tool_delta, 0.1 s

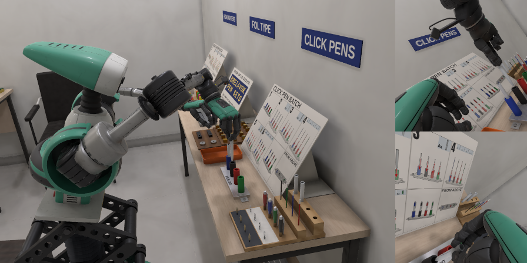R 76 476 1041, 2 100 -5, 69 -5 -72, 0, tips 15 38 125, 24 54 126, 6 51 125, -10 42 60, -21 40 55. L 7 507 1246, 51 74 -44, -63 67 39, 8, tips 15 -35 125, 21 -58 125, 4 -59 126, -12 -59 122, -28 -61 110. Base. Camera 1446, -3 40 92, 100 8 0

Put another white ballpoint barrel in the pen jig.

R500501502500502500499t501507498i498495498m500499499r500500500l500500500 L500500500t500500500i500501501m500500500r500500500l500500500 B500500500
